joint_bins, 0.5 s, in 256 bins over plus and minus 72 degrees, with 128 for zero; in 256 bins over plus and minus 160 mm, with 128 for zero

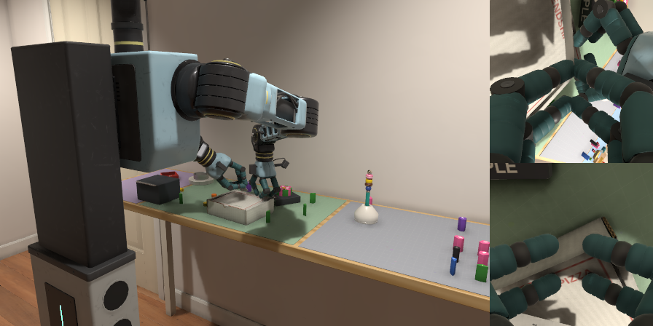R joints 75 13 -96 65 -99 75 -4, 531 -49 845, 0 1 -100, -54 -84 -1, 16, tips 19 -16 109, 19 16 109, -19 16 109, -19 -16 109. L joints 56 38 -90 122 11 -60 -108, 456 -7 911, 64 -41 -65, 60 -27 76, 0, tips 19 7 130, 19 -4 129, -19 -5 130, -19 5 130. Torso joints 733. Base. Camera -495 -672 1245, 81 55 -22, 56 -83 -1

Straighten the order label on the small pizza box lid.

128 128 128 128 128 128 128 37 128 128 128 128 128 128 128 128 128 128 128 128 134 139 122 132 134 148 111 0 128 128 128 128 128 128 128 128 128 128 128 128 128 128 128 128
